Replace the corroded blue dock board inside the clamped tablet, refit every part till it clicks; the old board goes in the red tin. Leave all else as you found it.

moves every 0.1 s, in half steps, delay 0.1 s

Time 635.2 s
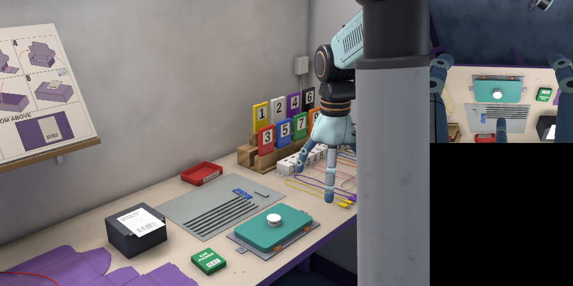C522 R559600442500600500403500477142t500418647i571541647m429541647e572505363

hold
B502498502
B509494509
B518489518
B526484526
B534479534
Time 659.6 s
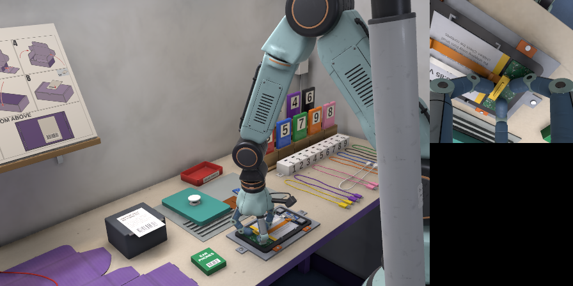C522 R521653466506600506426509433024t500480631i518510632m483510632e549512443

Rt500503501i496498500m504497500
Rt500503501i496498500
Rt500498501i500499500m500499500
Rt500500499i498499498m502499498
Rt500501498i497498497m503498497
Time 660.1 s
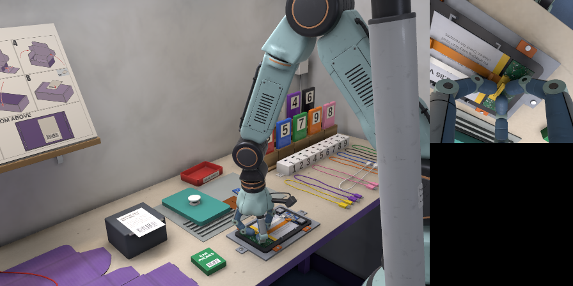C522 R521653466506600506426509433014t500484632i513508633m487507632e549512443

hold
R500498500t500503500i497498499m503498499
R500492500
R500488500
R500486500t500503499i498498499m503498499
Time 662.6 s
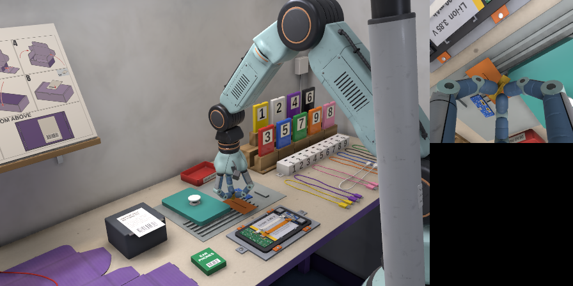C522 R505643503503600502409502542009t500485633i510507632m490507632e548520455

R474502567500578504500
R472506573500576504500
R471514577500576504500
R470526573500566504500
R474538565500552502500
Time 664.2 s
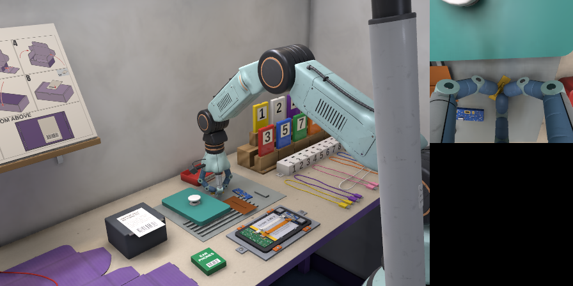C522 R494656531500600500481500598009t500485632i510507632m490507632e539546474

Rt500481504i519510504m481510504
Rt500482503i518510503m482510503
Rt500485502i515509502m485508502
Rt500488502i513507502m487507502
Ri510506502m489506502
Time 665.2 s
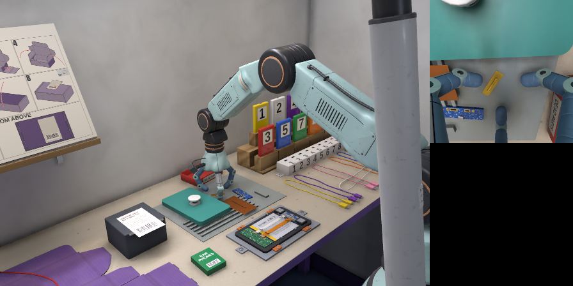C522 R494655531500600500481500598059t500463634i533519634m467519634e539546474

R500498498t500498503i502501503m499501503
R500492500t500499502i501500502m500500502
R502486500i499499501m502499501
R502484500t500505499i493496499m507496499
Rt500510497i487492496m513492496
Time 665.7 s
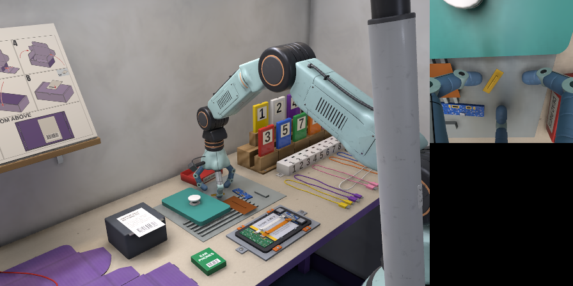C522 R494653531500600500481500598062t500462637i535520637m466520637e540545474

Rt500504499i494497499m505497499
Rt500507498i490495496m509495496
Rt500510495i486492491m513492491
R500492498t500506497i493496498m507496498
R504478496t500504498i496498500m504498500
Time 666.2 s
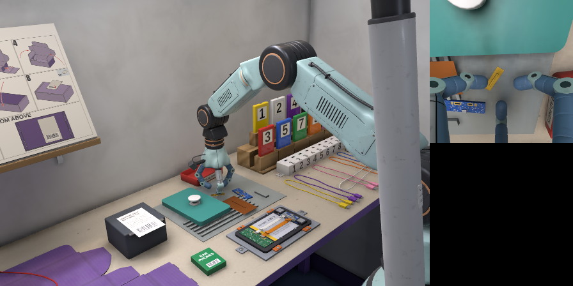C522 R494652531500600500481500598034t500473634i521512632m479512633e540544473

R518472485500504500500t500503501m500500503
R535474469500510500500t500505500i499500500m501500500
R552480452500520500500t500508497i494496496m506496496
R568486440498534502500t500501499i498498499m503498499
R576492433496546502500t500500501i501500501m499500501
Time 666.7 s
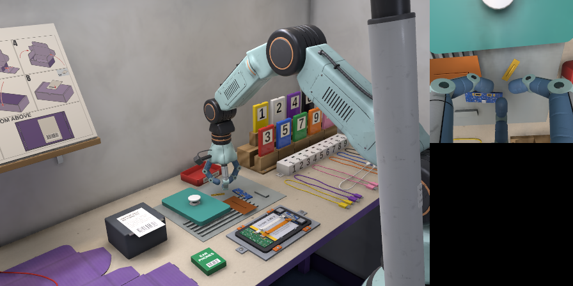C522 R501646525500600500489500599021t500481632i516510631m484509631e545533468

R578496429496556500500t500498502
R580500429496560500500
R580500429496564500500
R580500429496562500500
R578502429496558500500
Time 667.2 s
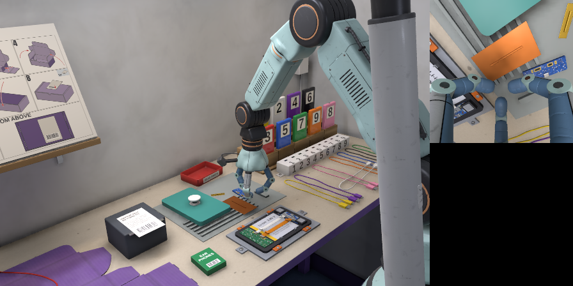C522 R523645506497600499540502592022t500481633i516509632m483509632e556518459

R572506434496546500500
R566510440496536500500
R552518452496522498500
R539526467498512498500
R523528479
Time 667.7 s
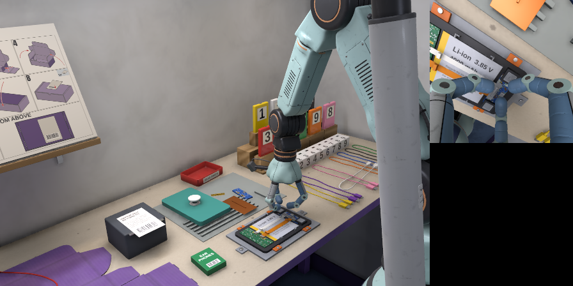C522 R541648490496600497573505569022t500481633i517509632m483509632e564510452

R512524490
R502516498
hold
R500504500500500500500
hold
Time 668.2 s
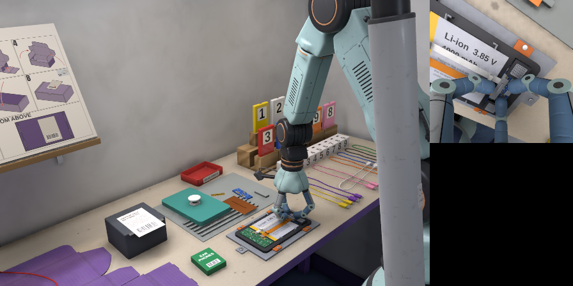C522 R545652487496600497574505567022t500481632i516509632m483509632e563512455

hold
Rt500504501i496498501m504498500
hold
Rt500504501m504498500
Rt500504501i496498500m504498500
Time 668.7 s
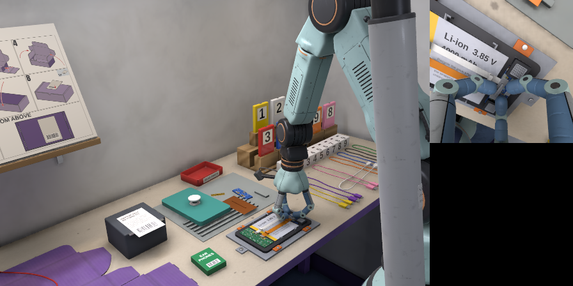C522 R545652487496600497574505567015t500485632i513508633m486508632e563512455

Rt500500499i498499499m502499499
Rt500502498i496498497m504498497
hold
Rt500503499i497497498m504498498
R500498500
R500496500
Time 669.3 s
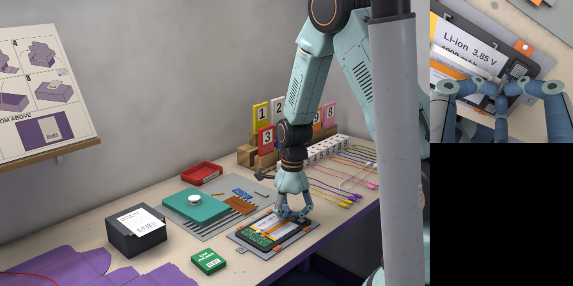C522 R545653487496600497574505567011t500486631i511507632m488507632e563512455

R500492500i498499499
R500488500m505497497
R500484500i498498499m503498499
R500486500t500502499i499499499m501499499
R500486500
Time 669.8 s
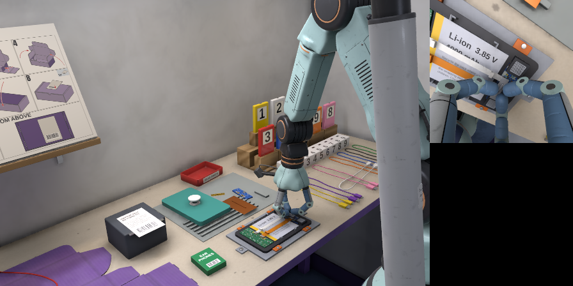C522 R545650487496600497574505567008t500487632i509506631m491506631e564510453

R500486502
R500488500
hold
hold
hold
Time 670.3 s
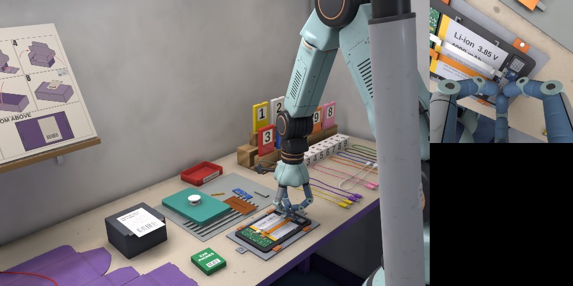C522 R545647487496600497574505567008t500487632i509506631m491506631e565509451

R500488502t500501500
R498472504500498500500i499499500
R494456510500490500500
R489446520500480500500
R479442543502464500500
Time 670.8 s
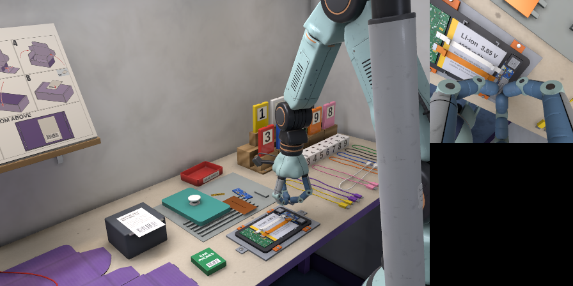C522 R544640489496600497571505571008t500487632i509506631m491506631e567506447

R468446563502448500500
R463464575502434500500
R461482579504428500500m500499500
R461494577504426500500
R461500575504424500500
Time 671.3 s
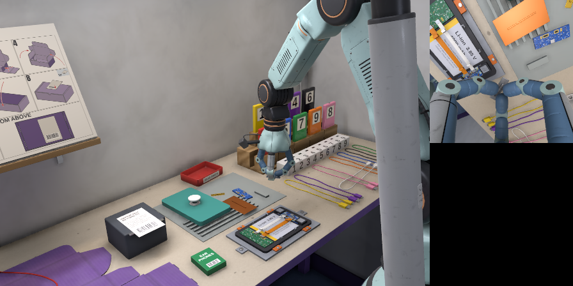C522 R535630506498600498523503597008t500487632i509506632m491506631e566508450

R461502575504424500500
R461500577502426500500
R459500583502428500500
R457502590504432500500
R453504594504444500500
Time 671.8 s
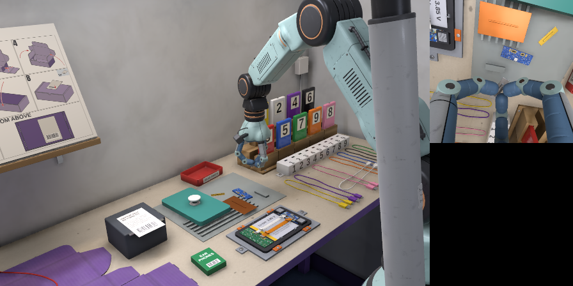C522 R523630528500600499454501589008t500487632i509506632m491506632e559519463

R457510586502462500500
R470542559502480500500
R487574528
R496584508
R500576500
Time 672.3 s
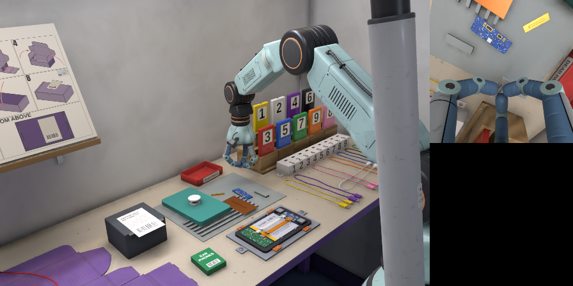C522 R515641544500600500434501575008t500487632i509506632m491506632e552536476

R500566498
R500552500
R500536500
R500522500
R500510500
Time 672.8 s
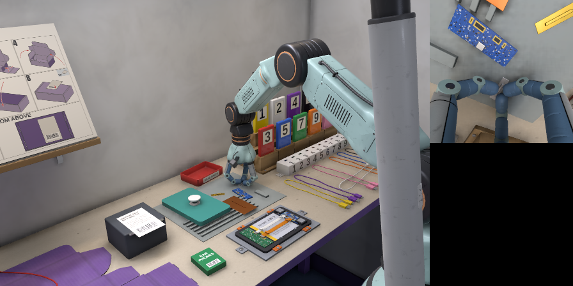C522 R515655544500600500434500575008t500487632i509506632m491506632e550544480

hold
R500504500
hold
Ri500499500
Rt500496501i505502501m495502501
Rt500486503i514507503m487507503
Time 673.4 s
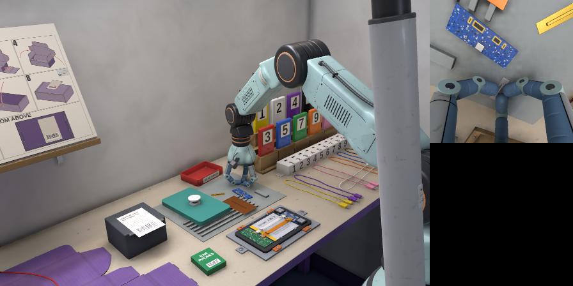C522 R515656544500600500434500575008t500487632i509506632m490506632e549545480

Rt500480503i520510503m481510503
Rt500480503i519510503m481511503
Rt500483503i517509503m484510503
Rt500487502i513508502m487508502
Rt500490502i511507502m489506502
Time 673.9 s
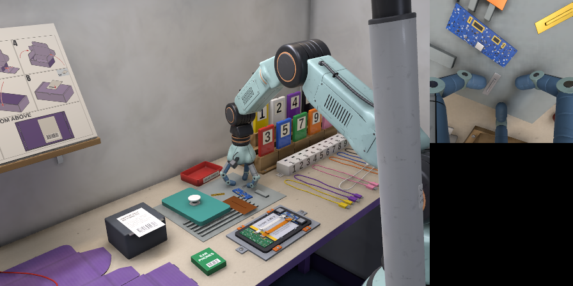C522 R515655544500600501434499575048t500467633i527515633m473516633e549545480

Rt500493502i509505502
R502506498t500496502i507504503m493503503
R502502498t500498502m495503503
R502498500t500498503m497502503
R500494500t500499502i503501502m498501502
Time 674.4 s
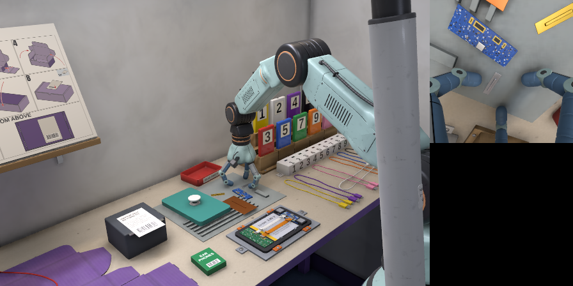C522 R515655544500600501434499575062t500462635i534520635m466520635e550544480

R500486500t500500502i500500502m500500502
R500482500t500503500i496497500m504498500
R502488500t500504499i494497499m505497499
R500496500t500504498i495497498m505497498
Ri496498499
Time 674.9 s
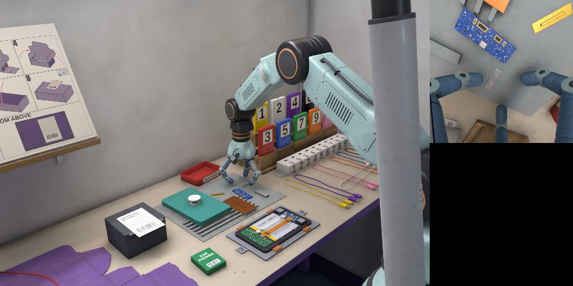C522 R515652544500600500434500575057t500464636i532518636m468519636e550543479

hold
R500498500t500502499i494497497m506496497
R500486500t500510498i489494498m511494498
R500470500t500511498m510494498
R500450500t500509498i489494499m511494499
R500434500t500505499i495497499m505497499
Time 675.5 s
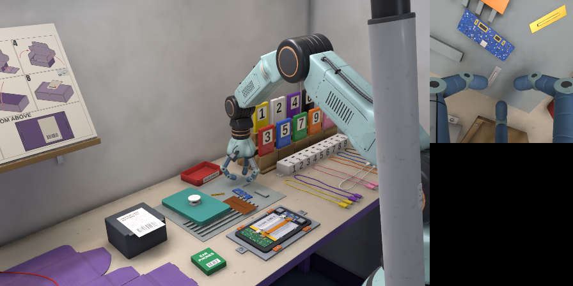C522 R515649544500600500434500575036t500473633i522513633m478513633e550541478

R500420500t500507500i495497500m505497500
R502412494500498500500t500504499i499499498m501499498
R507436458500492500500t500506497i493496495m506496495
R511468420500484500500t500499499i498499499m502499499
R513488402500472500500t500504498i493496497m508496497
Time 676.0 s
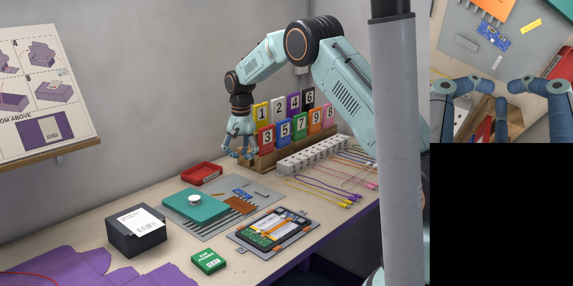C522 R516629540500600501432499574019t500482631i515509631m485509631e554529471

R512496396502460500500t500500502i502501503m498501503
R515498397504448498500t500504499i496498498m503498498
R514498395504438498500t500499502i504502503m496502503
R515500397502432498500
R515500399504428496500
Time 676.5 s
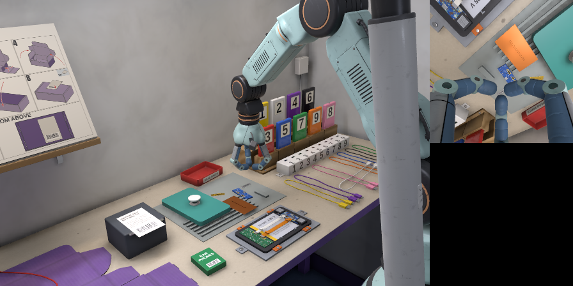C522 R520628513499600504408498540012t500484631i511506630m489507630e559512453

R513500400504428496500
R513502398504428496500
R513508400504430494500
R513520402504432494500
R511540414504440494500
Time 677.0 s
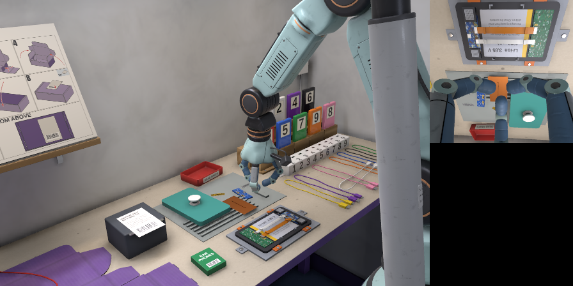C522 R524628485499600509404501473018t500483632i514508633m486508632e566503437

R510558430502450494500
R506568450502464496500
R505572470500476498500
R503562484500486500500
R502550492500492500500
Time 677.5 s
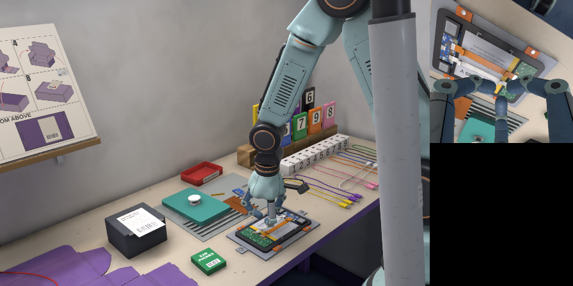C522 R527644468499599512423507436018t500483632i515508633m486508632e560505437

R500536498
R500524500
R500510500
hold
R500502500
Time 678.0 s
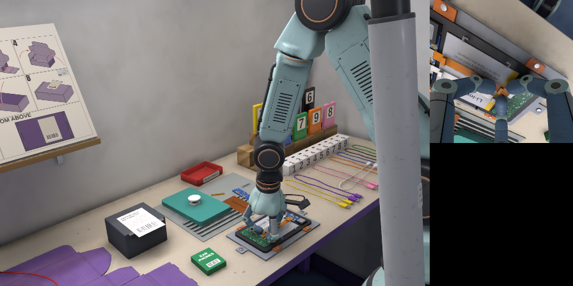C522 R527652467499599512426507434017t500483632i514508632m486508632e554509442

Rt500500501
Rt500505501i497498501m504498500
Ri496498501
Rm504498500
Rt500501499i497498498m504498497
Rt500506496i491495493m510494492
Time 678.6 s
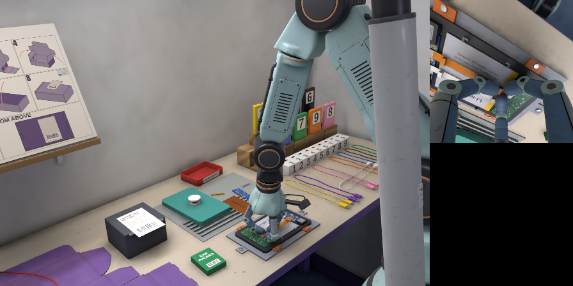C522 R527652467499599512426507434009t500488632i510506632m489507633e554509442

Rt500510494i486492489m515491488
Rt500507496i490494492m512493491
R500496500t500503499i493497496m509496495
R500492500t500501500i497499498m505498497
R500488500m504498497
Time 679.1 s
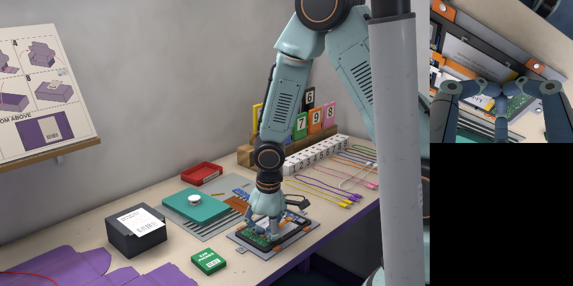C522 R527652467498599511426506434006t500490631i510505632m490506633e554509442

R500488500
R500488500i496498498m505497497
R500486502
R500486500
R500486500
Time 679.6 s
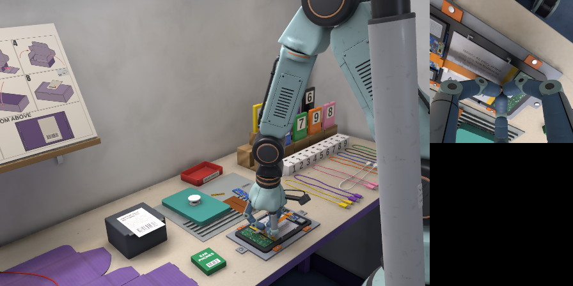C522 R527649467498599512426507434006t500490631i510505632m490506633e556507440

R500490500
Rt500501500m504498497
Rt500500501i497499498m503498498
hold
R500498502
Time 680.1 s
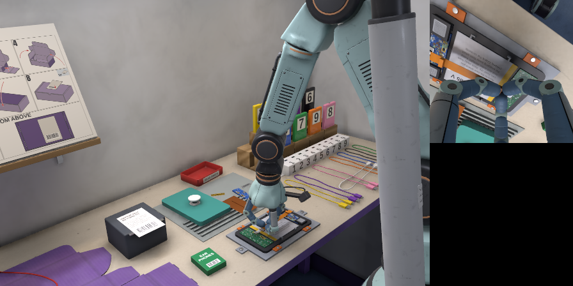C522 R527647467498599512425507434006t500490631i510505632m490506633e558506439

R504490506500502500500i498500498m502499498
R508480514500506500500i498500499
R519476531498518500500m502499499
R530478549496534502500t500499501i499500499
R536486561492554502500m501499499
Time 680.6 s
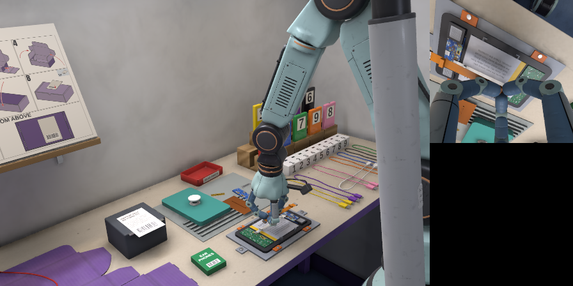C522 R530643472499599511419506441006t500490631i510505633m490506633e561505438

R538492567492570502500
R538496563492576500500
R534498557492576498500
R532500555494578496500
R534502555494578496500
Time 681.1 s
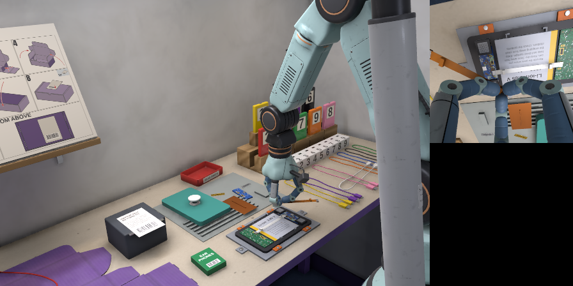C522 R539641489502600502400502504006t500489632i510505632m490506633e564506445

R534500557494574494500
R536500561496574494500
R542502573496572492500
R547508574498560492500
R536528559500538494500
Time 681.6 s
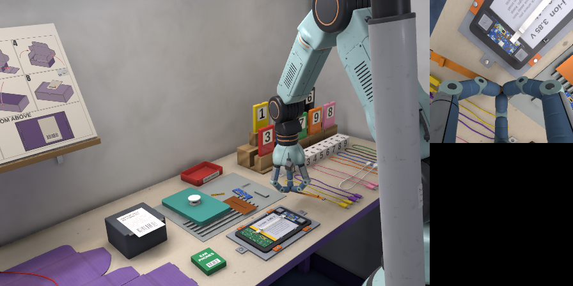C522 R550642506506600493425509566006t500489632i510505632m490506633e565512457

R521548533500516498500
R508554514
R502550502
R500540500
R498526500
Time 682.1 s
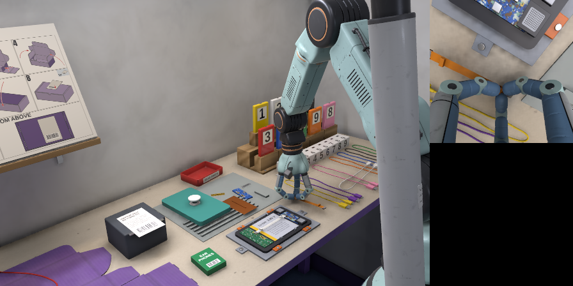C522 R554654512507599492434511575006t500489632i510505632m490506633e564521468

hold
R500502498
Rt500502499i498499498m502499499
R500502500i497499498
Rt500501499i498499499
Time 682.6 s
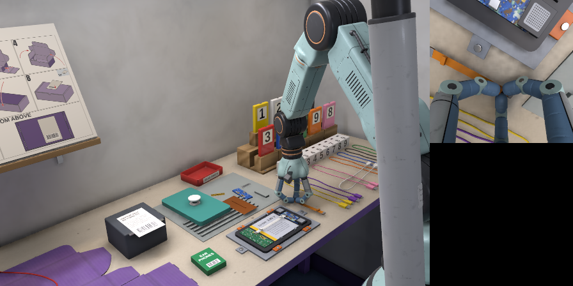C522 R554656512507599492434510575006t500489632i510505632m490506632e564522470

Rt500499500i499500500m501500500
Rt500498500i501501500m499501500
Rt500496500i503502500m497502500
Rt500494500i505503500m495503500
Rt500495501i506504501m494504501
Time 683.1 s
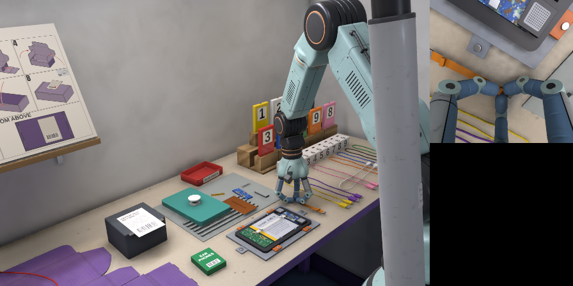C522 R554656513507599492434510575010t500487631i511506632m489506632e564523470

Ri504503500
Rm498501500
hold
R500498500t500499500
R500494500
R500490500
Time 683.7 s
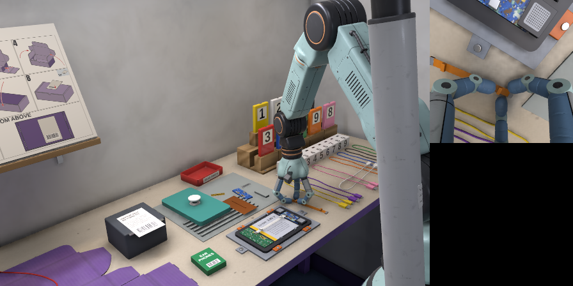C522 R554656512507599492434510574020t500482632i516509632m484509632e564523470

R500486500
R500484500
R500482500
R500488500
hold
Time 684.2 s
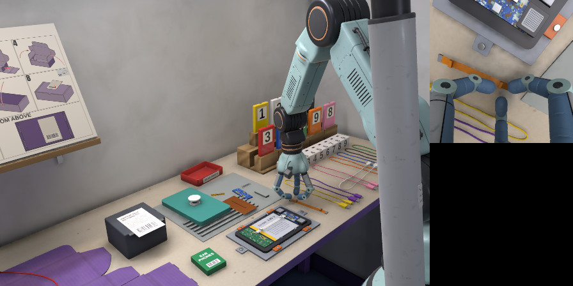C522 R554652512507599492434510574021t500482632i516509632m484509632e564520468

hold
R494490492500498500500
R487480482500492500500t500503499i496498498m504498498
R475478467500478502500t500502500i498499500m502499500
R464482453500464502500t500505498i494497497m506497497
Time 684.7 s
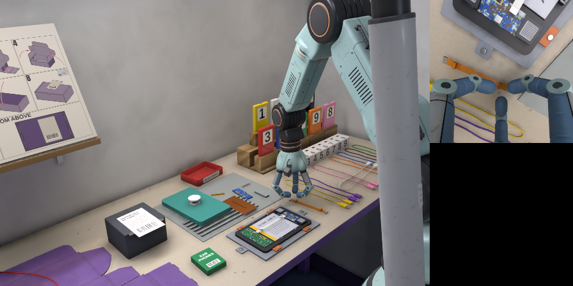C522 R552649510507599493430510571018t500483632i515509631m486508632e564518465

R458488445500446502500t500499501i501500501m499500501
R456494441502432504500t500504498i495497497m505497497
R458498445502426504500t500499501i502501502m498501502
R460498447500424502500t500499501
R462498451500426500500
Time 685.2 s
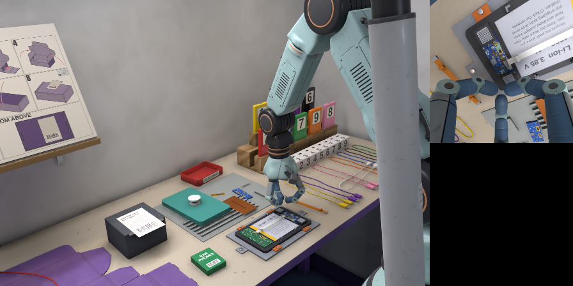C522 R541647495507600499403507522011t500486631i512507631m488507631e561513455

R464500451500426500500
R462502449500424500500
R460504445500428498500
R456506443500434496500
R456508445500446498500
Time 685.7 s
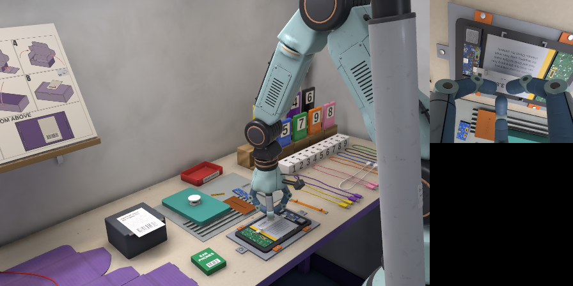C522 R530647481508600505412509454016t500484632i514508632m486508633e557510447

R464516453500464498500
R475522465500480500500
R487522480500492500500
R496518494
R500510500
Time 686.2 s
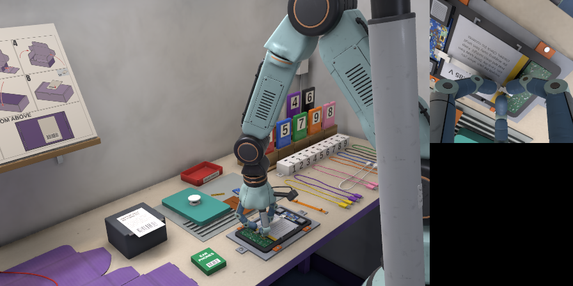C522 R523652471508599507426511434016t500484632i514508632m486508633e551512444

R500504500
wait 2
Rt500505500i496498500m504498500
hold
Ri496498500m504498500
Rt500501499i498499498m503499498
